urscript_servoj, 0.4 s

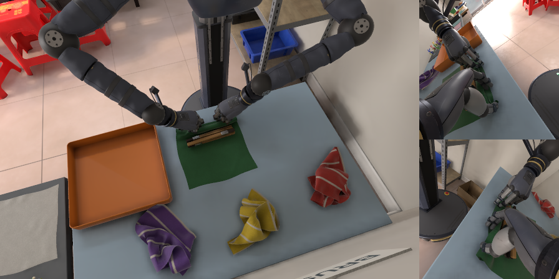R joints 58 65 -102 104 109 -38 -72, 338 -231 19, -10 0 -99, -1 100 0, 40, tips 15 19 124, 24 75 125, 6 74 125, -10 41 66, -21 39 59. L joints 62 19 -108 98 67 -32 -5, 336 -75 19, -10 0 -99, -1 100 0, 40, tips 15 -19 124, 23 -74 126, 7 -74 125, -10 -40 66, -21 -39 60. Torso joints 766. Base. Camera 829 -262 847, -44 10 -89, 28 96 -3
servoj([1.0075, 1.1282, -1.7871, 1.8226, 1.9036, -0.6597, -1.2540]) # right
rq_move(148) # right
set_thumb([0.015, 0.019, 0.124]) # right
set_index([0.024, 0.075, 0.125]) # right
set_middle([0.006, 0.074, 0.125]) # right
set_ring([-0.010, 0.041, 0.066]) # right
set_little([-0.021, 0.039, 0.059]) # right
servoj([1.0856, 0.3354, -1.8900, 1.7089, 1.1757, -0.5609, -0.0841]) # left
rq_move(149) # left
set_thumb([0.015, -0.019, 0.124]) # left
set_index([0.023, -0.074, 0.126]) # left
set_middle([0.007, -0.074, 0.125]) # left
set_ring([-0.010, -0.040, 0.066]) # left
set_little([-0.021, -0.039, 0.060]) # left
set_torso([0.766])
set_base([0.000, 0.000, 0.0000])

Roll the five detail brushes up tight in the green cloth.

servoj([0.9999, 1.1219, -1.7868, 1.8149, 1.9040, -0.6545, -1.2585]) # right
rq_move(149) # right
servoj([1.0785, 0.3315, -1.8926, 1.6973, 1.1764, -0.5549, -0.0913]) # left
set_middle([0.007, -0.074, 0.126]) # left
set_little([-0.021, -0.038, 0.059]) # left
set_base([0.000, 0.000, -0.0002])
